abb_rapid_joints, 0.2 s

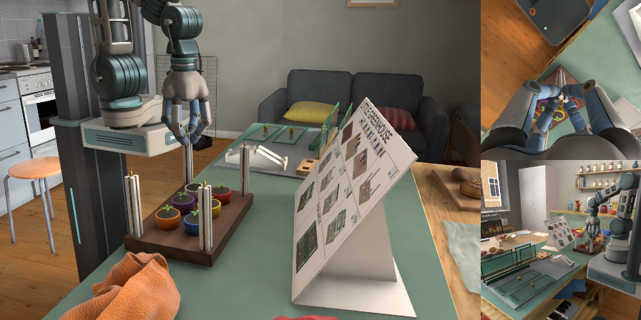R joints 73 -59 -12 136 0 56 -18, 342 -214 965, 1 0 -100, 100 8 1, 12, tips 0 -15 156, 15 0 157, 0 15 157, -15 0 157. Torso joints 579. Base. Camera 795 -989 1234, -35 87 -35, 93 38 1
MoveAbsJ [72.6,-59.0,-12.4,135.8,-0.2,56.4,-18.3], vmax, fine, tool0;
g_MoveTo 11.5;
Set_thumb [0.0,-15.3,156.2];
Set_index [15.3,0.0,156.5];
Set_middle [0.0,15.2,156.8];
Set_ring [-15.2,0.0,157.1];
Set_torso [578.6];
Set_base [0.0,0.0,0.0];

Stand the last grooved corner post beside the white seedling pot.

MoveAbsJ [72.6,-58.9,-12.0,135.9,-0.2,56.0,-18.4], vmax, fine, tool0;
g_MoveTo 0.0;
Set_thumb [-1.0,5.7,144.2];
Set_index [-17.7,0.0,132.5];
Set_middle [-2.0,-17.8,133.8];
Set_ring [19.9,0.0,131.1];
Set_base [0.1,0.0,0.0];
